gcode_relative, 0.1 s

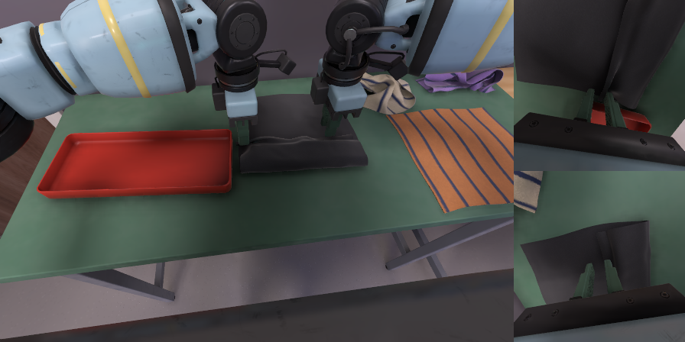R 542 -201 33, 2 -8 -100, -100 0 -2, 20. L 541 -20 31, -3 -1 -100, -100 -2 3, 20. Base. Head -7 56. Camera 214 -9 380, 55 -7 -83, -12 -99 0

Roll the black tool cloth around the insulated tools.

T1 G91 G1 X0.1 Y0.2 Z5.2 A-0.7 B-2.0 C0.0 S23.2
T2 G91 G1 X0.3 Y-0.9 Z5.5 A-1.5 B-2.0 C-0.2 S23.5
